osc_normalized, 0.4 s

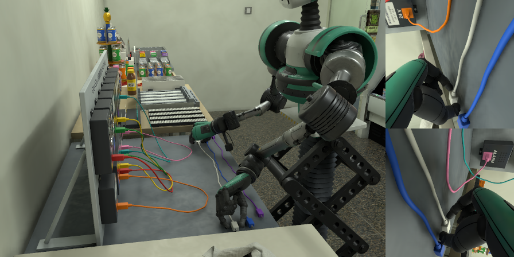R 367 -288 771, 2 -78 -63, 100 1 1, 14, tips 14 27 125, 15 67 125, 7 44 74, -10 40 66, -21 39 60. L 382 339 771, 3 79 -61, -100 3 0, 14, tips 14 -27 124, 15 -67 125, 7 -44 74, -10 -40 66, -21 -39 59. Base. Camera 626 1168 1336, -15 -93 -32, -99 16 -1

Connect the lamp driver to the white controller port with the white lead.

[-0.007, 0.003, -0.004, 0.000, 0.000, 0.000, 0.94, 0.000, 0.053, 0.000, 0.005, -0.046, 0.003, 0.000, 0.000, 0.000, 0.000, 0.000, 0.000, 0.000, 0.000, 0.000, 0.000, 0.000, 0.000, 0.000, 0.000, 0.000, 0.90, 0.001, -0.044, 0.002, 0.006, 0.039, 0.002, 0.000, 0.000, 0.000, 0.000, 0.000, 0.000, 0.000, 0.000, 0.000, 0.000, 0.000, 0.000]
